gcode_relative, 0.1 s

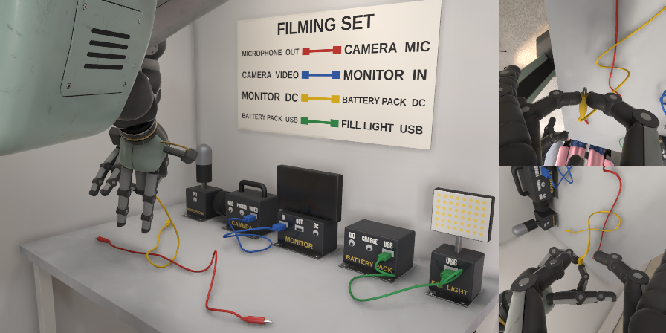R 507 30 202, 70 13 -71, -72 12 -68, 29, tips 0 -24 145, 23 102 130, 0 22 146, -23 102 129. L 564 98 161, -28 -4 -96, 82 -53 -22, 4, tips 0 13 128, 23 -83 143, 0 -9 130, -23 -85 142. Base. Camera -280 -317 395, 96 21 -20, 21 -98 0

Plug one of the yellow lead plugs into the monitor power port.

T1 G91 G1 X-0.3 Y11.6 Z-1.1 A-1.8 B-3.7 C3.1 S29.3
T2 G91 G1 X0.3 Y0.2 Z-0.3 A0.0 B0.0 C0.0 S0.0
T2 M100 (index) 0.0 1.7 0.6
